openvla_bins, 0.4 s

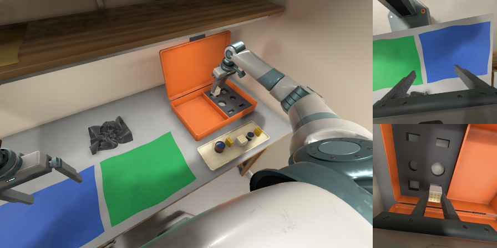R 175 -207 906, -14 43 89, -84 42 -34, 39. L -418 205 490, 0 61 79, -88 37 -29, 128. Base. Head -28 52. Camera 1473, 0 -61 -79

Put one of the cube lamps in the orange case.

128 130 134 128 129 129 69 128 128 128 128 128 128 255 128 128 128 128 128
